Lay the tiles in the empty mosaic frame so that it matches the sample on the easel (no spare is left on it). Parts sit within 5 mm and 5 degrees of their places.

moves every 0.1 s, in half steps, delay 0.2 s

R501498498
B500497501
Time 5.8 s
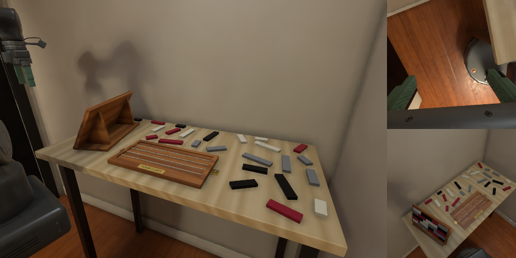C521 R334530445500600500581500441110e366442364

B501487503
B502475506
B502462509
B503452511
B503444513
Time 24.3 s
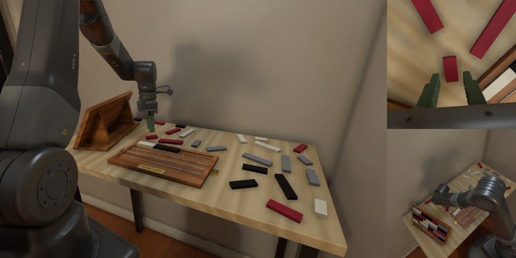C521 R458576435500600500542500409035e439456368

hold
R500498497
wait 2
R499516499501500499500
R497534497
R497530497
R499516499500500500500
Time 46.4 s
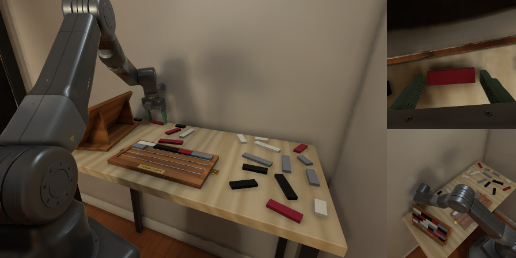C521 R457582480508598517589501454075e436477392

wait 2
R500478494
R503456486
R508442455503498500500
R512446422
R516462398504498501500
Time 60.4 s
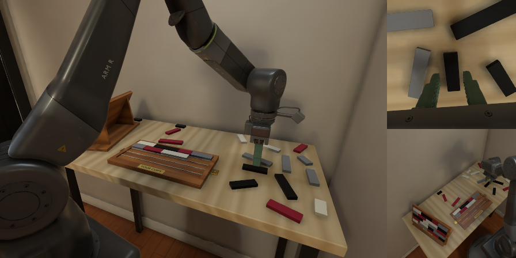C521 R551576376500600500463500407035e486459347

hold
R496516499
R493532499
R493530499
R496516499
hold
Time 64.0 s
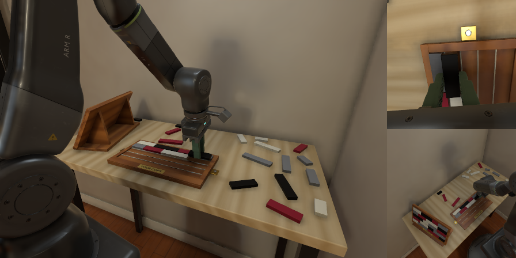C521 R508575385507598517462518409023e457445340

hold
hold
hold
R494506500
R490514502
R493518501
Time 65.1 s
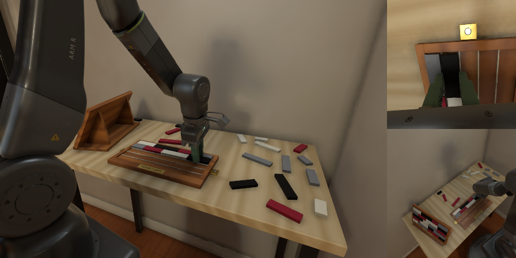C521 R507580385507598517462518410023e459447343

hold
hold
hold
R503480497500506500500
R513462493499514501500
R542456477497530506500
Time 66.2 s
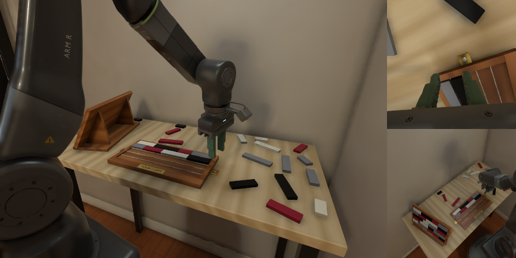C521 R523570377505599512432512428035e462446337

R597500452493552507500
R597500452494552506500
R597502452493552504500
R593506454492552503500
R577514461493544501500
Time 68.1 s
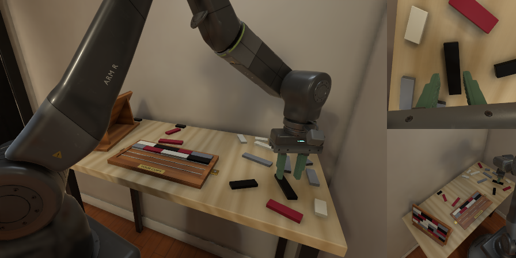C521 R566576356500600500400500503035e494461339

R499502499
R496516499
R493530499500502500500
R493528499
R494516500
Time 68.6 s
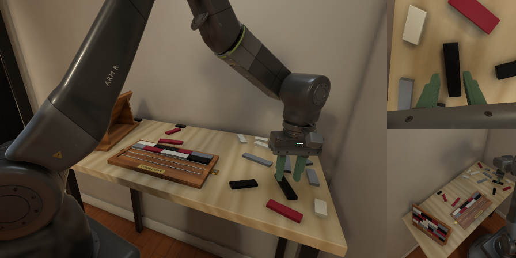C521 R566579356500600500400500503035e495462339

hold
hold
R499498499500500500479
hold
R499500499
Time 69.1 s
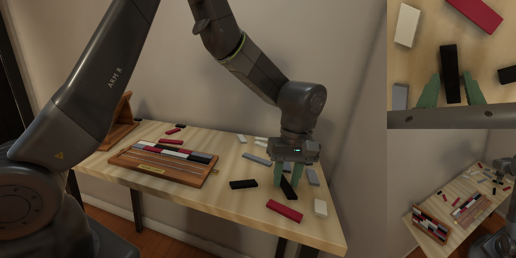C521 R565582356500600500400500504035e497463340

hold
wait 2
R494478500500496500500
R486456503501490499500
R456442516503480497500
R425444528504472499500
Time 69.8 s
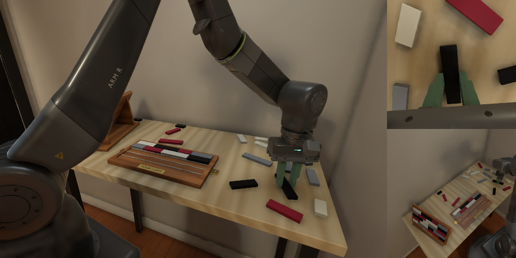C521 R565580356500600500400500502023e494461339

R404462538504470499500
R396482541504468499500
R393494541503468497500
R392498539503468497500
R390498541506468497500
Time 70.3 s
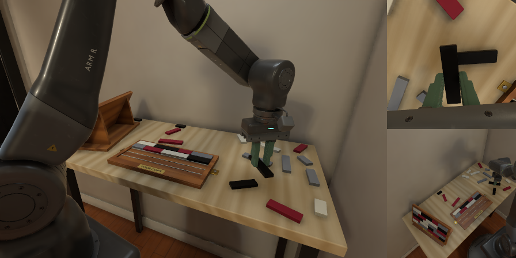C521 R546571364502600503402502479023e478452338

R392498542506468497500
R392498542504468499500
R392498542503468497500
R393498541504470496500
R393498541504470496500
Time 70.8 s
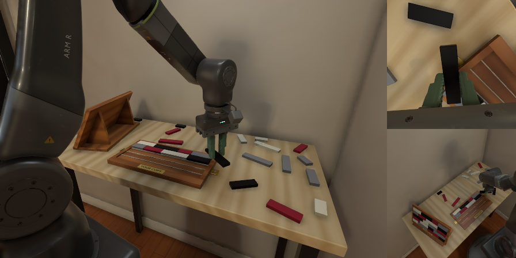C521 R515570376504600508415507448023e457444336

R392500542504468496500
R392500542504468496500
R392498542504468496500
R393498541503468497500
R392500542503468497500
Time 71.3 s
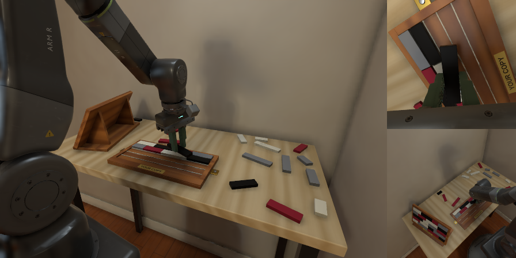C521 R486570387506599512434513426023e444442333

R396504541504470496500
R411510536504474496500
R434516528503478497500
R462520516501486499500
R486522506500492500500
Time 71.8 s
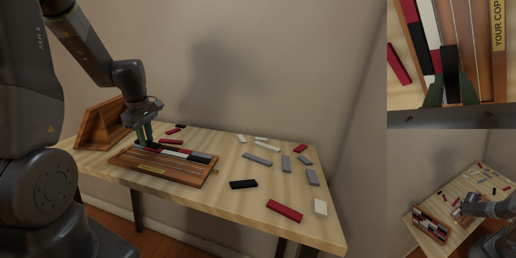C521 R460572397507598516457518412023e436442335

R499514501500496500500
R500504500
hold
hold
hold
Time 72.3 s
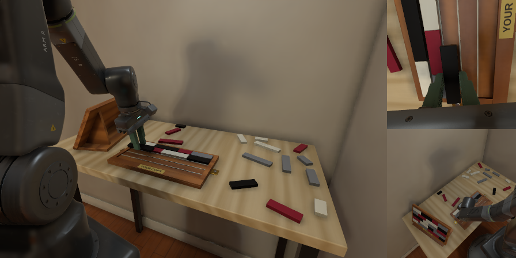C521 R456575399507598517462518409023e436443338

hold
R503500500
R504500499
hold
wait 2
R499508501
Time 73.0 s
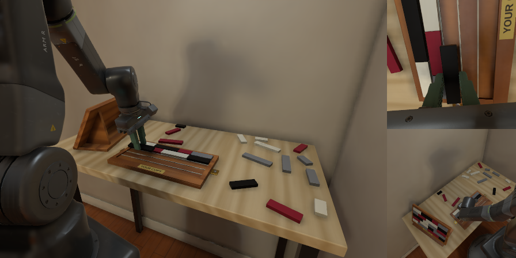C521 R457576399507598517462518409023e436443338

R496514501
R497518500
R499516499
R496510499
R494502497500500500512
hold
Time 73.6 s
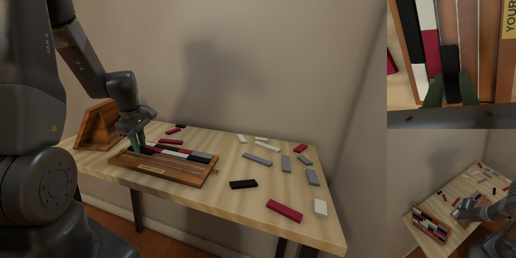C521 R456579399507598517462518409023e436444342

R499500499
hold
hold
hold
hold
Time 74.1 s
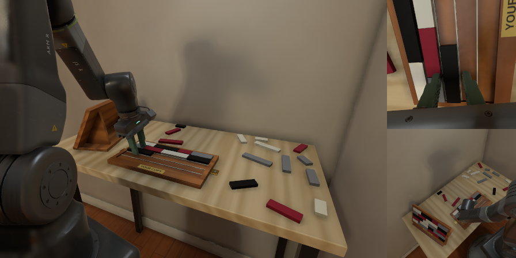C521 R455580399507598517462518409035e436444342

hold
R503480500500496500500
R514462503501488499525
R545456511500478497500
R579462519497468494500
R598476526497462492500
R602490527497460492500
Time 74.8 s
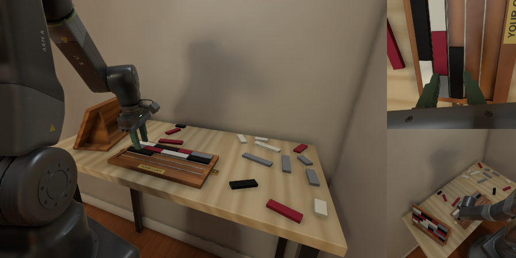C521 R460573400507598517470519406035e437442337

R605498527499462493500
R605500527499462493500
R605500527497462492500
R604500526497460492500
R604500526497460492500
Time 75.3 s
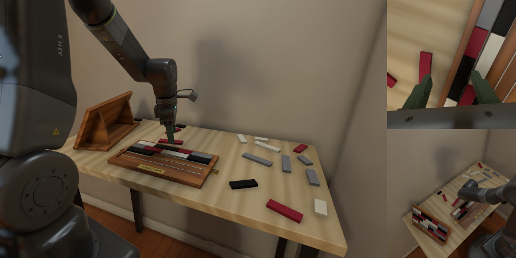C521 R487570407506598518506518402060e448445344

R602500527497462492500
R602500527497462492500
R602498527499462493500
R604498526500462492500
R602498527500462492500
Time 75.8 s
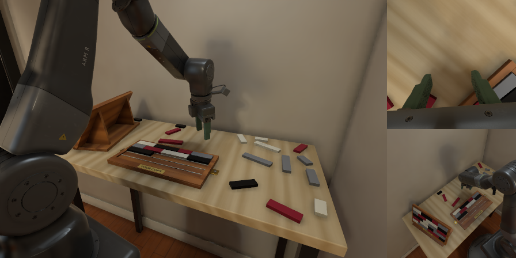C521 R515571415506598517542513410060e462452354

R601498526497460492500
R602498527497460492500
R602500527499462493500
R601500526499462493500
R601500526500462492500
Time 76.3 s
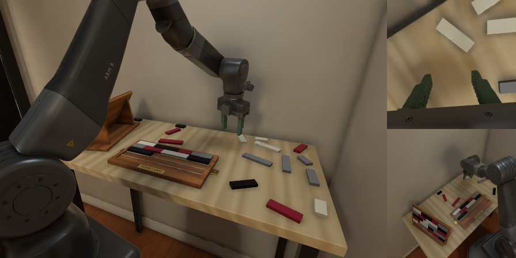C521 R543570423506598518572508431060e478463363

R598504526500464492500
R582512522499468493500
R560518516499474493500
R531520508500482494500
R510520501500490497500
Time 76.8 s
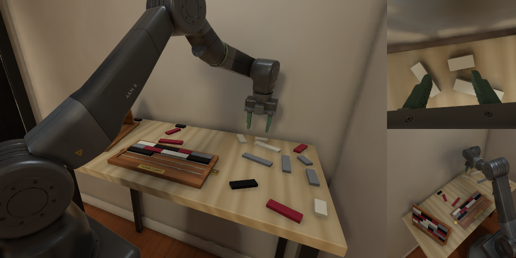C521 R569572429505598518591503459060e495479370

R500512500
R497502500501498499500
hold
R499496499
hold
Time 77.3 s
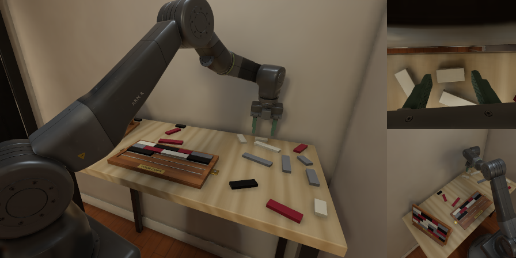C521 R573576431506598518595501468060e498484372

hold
hold
R496498499
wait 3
R494516497
R493532496
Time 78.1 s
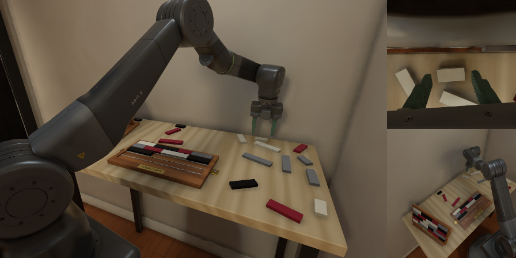C521 R573576431506598519595500468060e498483372

R494530497
R496514499
R497504500
R499500499
R499498499499502499479
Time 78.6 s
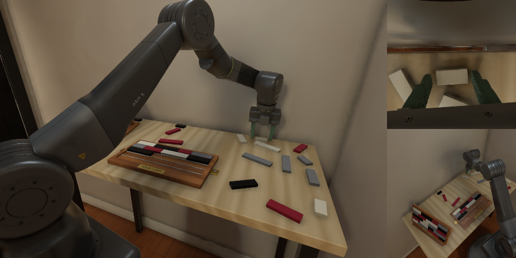C521 R572582430506598519595501468060e498485372

R499498499
R497500500500500500500
hold
hold
hold
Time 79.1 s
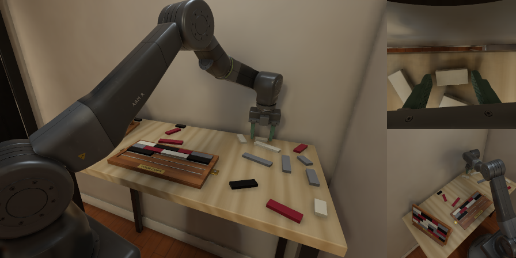C521 R572582430506598518595500468054e498485373

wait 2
R496478499
R490458496
R463444486503502500500
R433446474
R413460466503502503500
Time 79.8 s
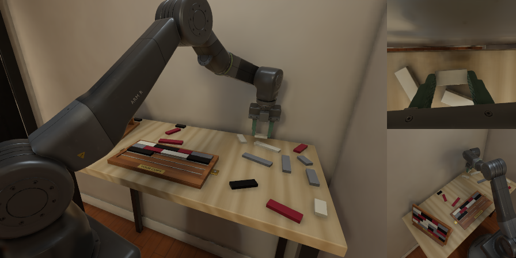C521 R569576429506598519594501467048e495480370

R405482463503502503500
R403496461
R402496460503500503500
R402498460504502501500
R402498460504502501500
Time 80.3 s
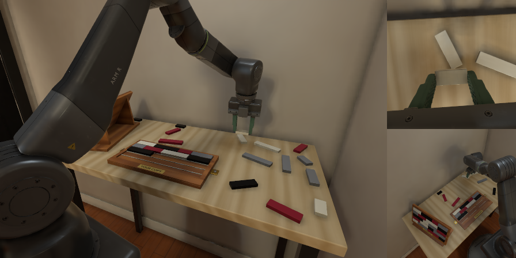C521 R547570421506598521594502466048e482465362

R402498463
R403498461503502503500
R403498462
R402498460503502503500
R401498462
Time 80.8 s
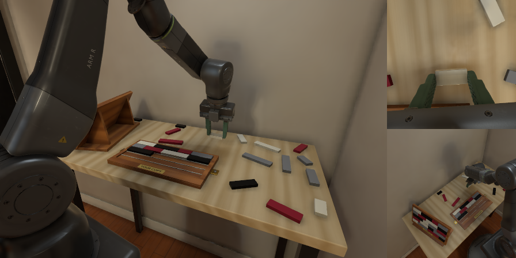C521 R519570409505597525593505464048e464451350

R403498462504502501500
R403498462
R402498460503502503500
R402500460503502503500
R406502461503500503500
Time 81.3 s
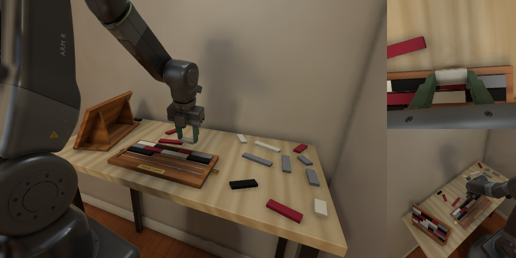C521 R493570399504596527592507462048e450444338

R420508467503500503500
R440514475
R466520486501500501500
R487520496
R497512500501500501500
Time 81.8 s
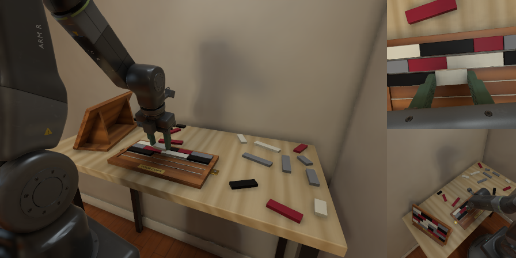C521 R475572392503596529592508462048e442441330

hold
hold
R499508499
R497518497
R497520497
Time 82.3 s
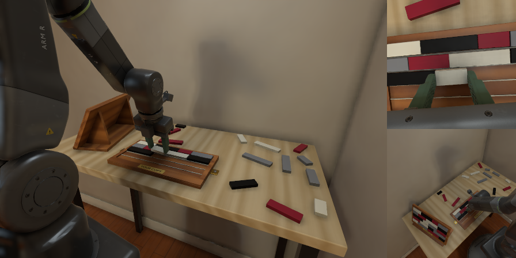C521 R474575392503595530592509462048e443442333

R499516499
R497510497
R494504497500502500512
hold
hold
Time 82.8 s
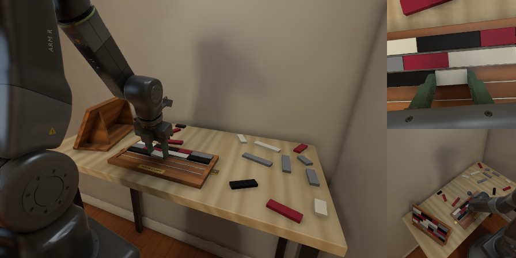C521 R473579391503595530592509462048e444443337

hold
hold
hold
R504480499
R514462497497498500475
R545458488494498500500
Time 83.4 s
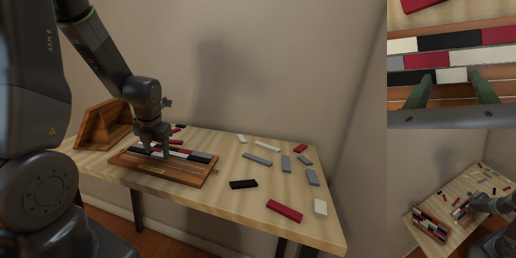C521 R473579391503595530592509461060e443443336

R578464484494498500500
R596478479494498500500
R603492478492498500500
R604500479492500500500
R603502478492500500500
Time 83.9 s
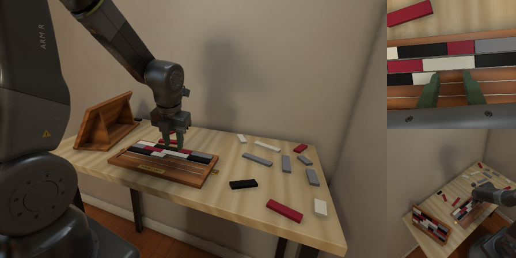C521 R493570387502597525592508463035e448442331

R603502478491498497500
R604500476491498497500
R603500478492498500500
R603500478492498500500
R603500478493500499500
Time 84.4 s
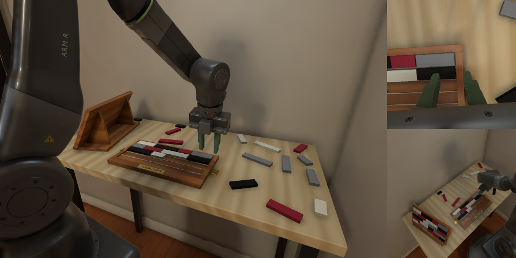C521 R521570381501598518593506464035e463446337

R602500476493500499500
R602500476493498499500
R600500478492498500500
R600500478492498500500
R600500478493498499500
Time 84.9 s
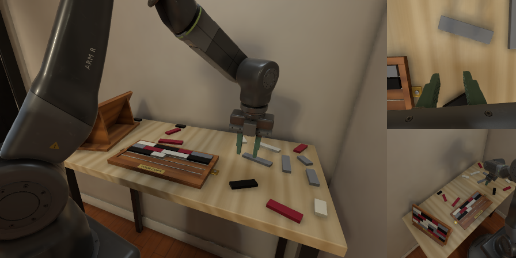C521 R546570376501599512593504465035e477452341

R600498478493500499500
R600498478493500499500
R600502478493498499500
R597506478493498499500
R580512481494498500500
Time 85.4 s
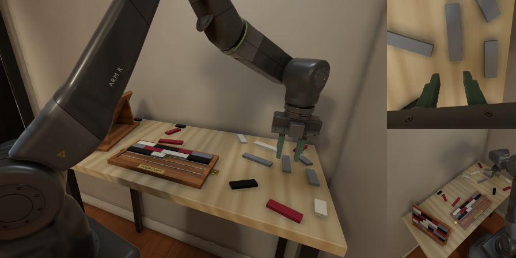C521 R576571369500600504594502466035e499466344

R558520487494498500500
R530522493
R508520497
R499510499
hold
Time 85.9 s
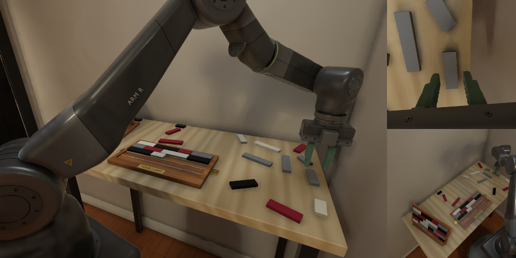C521 R590576366499600500594501467035e509476345

hold
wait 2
R494506500
R491514497499502499500
R493520499
R494520500500500500500
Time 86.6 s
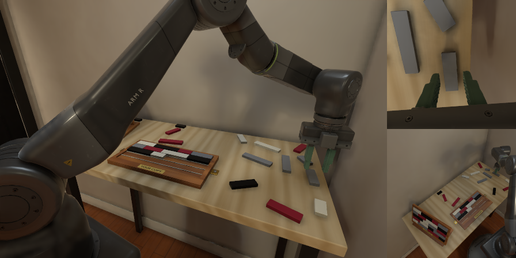C521 R590577366500600500594501467035e509476345

R497518500
R499512499
hold
hold
R496498499500500500479
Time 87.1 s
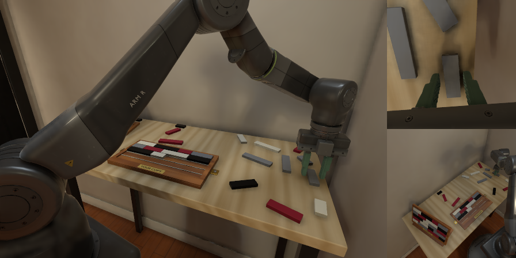C521 R589582366500600500594500466035e511478346

hold
R497500500
hold
hold
hold
hold
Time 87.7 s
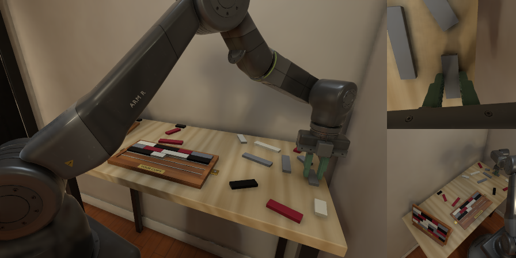C521 R589583366500600500594500466023e511478346

hold
R496478499501506499500
R487456502501514499500
R456442508503528500500
R424444515504540499500
R401460518504546499500
R391482520506548500500
R390494521507548501500
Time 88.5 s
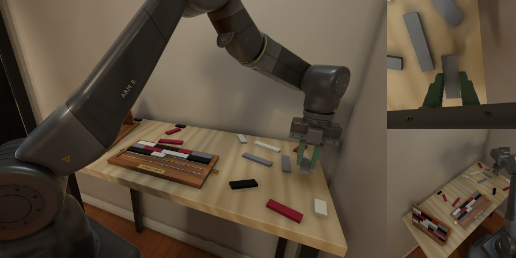C521 R578572368502600502584500445023e497465344

R388496520507546501500
R387498521507546501500
R387498521507548501500
R387498521506548503500
R386498520507546504500
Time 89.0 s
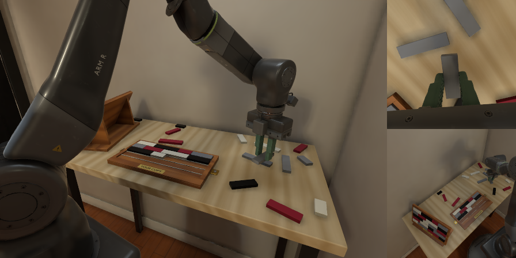C521 R548571374503600507552504415023e478453342

R387498521507546504500
R388498520507548504500
R388498520507548504500
R388498520510546504500
R389500522509546506500
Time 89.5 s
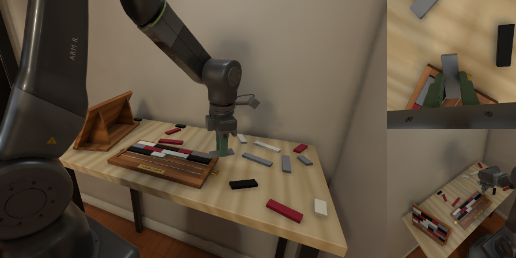C521 R518571380505599511510511401023e459445337

R393502521509546506500
R408508517509540506500
R429516512507532504500
R461520509504522504500
R484522504503514503500
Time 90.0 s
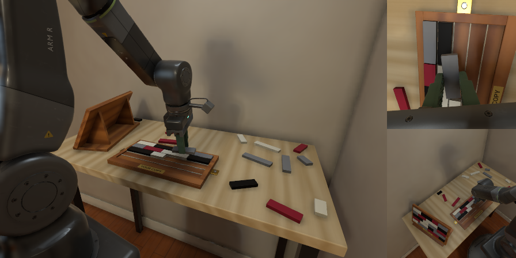C521 R491572385507598516470518406023e447442333

R497514500
hold
hold
hold
hold
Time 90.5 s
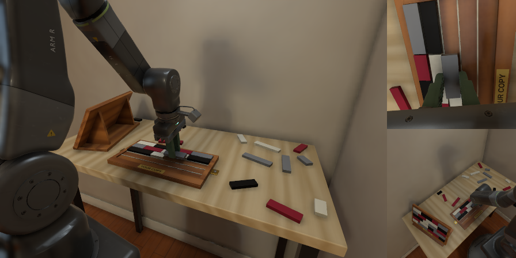C521 R488576386507598517462518409023e447443336

R501500501
hold
R501500499
hold
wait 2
R497506500
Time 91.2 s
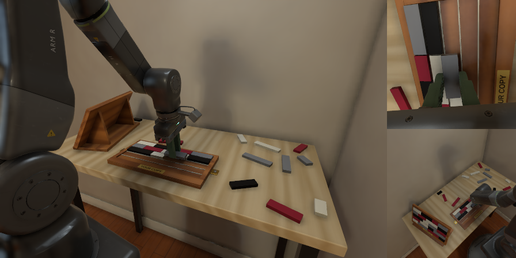C521 R488576386507598517462518409023e448443336

R496514501
R497518500
R499516499
R496510499501500501500
R493504499501500501512
R493500499
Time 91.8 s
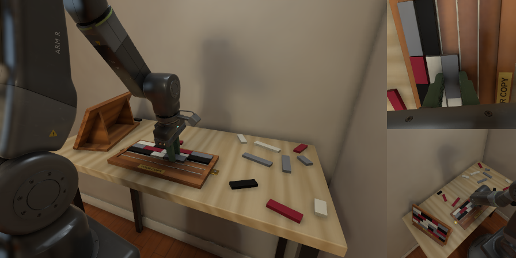C521 R488579386507598517462518409023e449444339

hold
hold
hold
hold
hold
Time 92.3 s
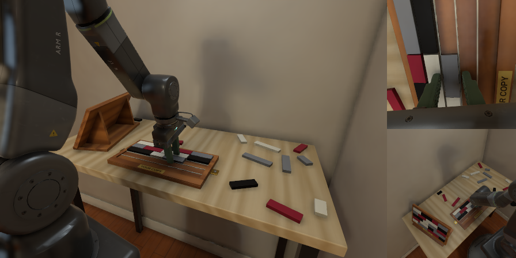C521 R487580386507598517462519409035e449444339

hold
R503480497499502501500
R510462490499504501500
R536456471496506501500
R565462451494508503500
R580478441496510504500
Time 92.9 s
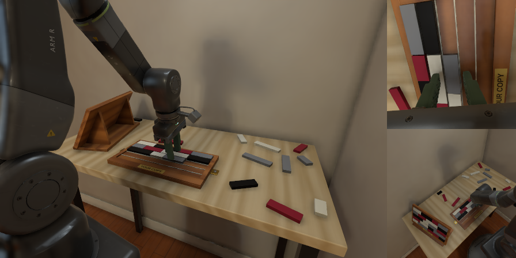C521 R490573383506599516460517410035e448442333

R584490437494512503500
R586498435494512503500
R586500435494510503500
R586502435493510501500
R586500435493510501500
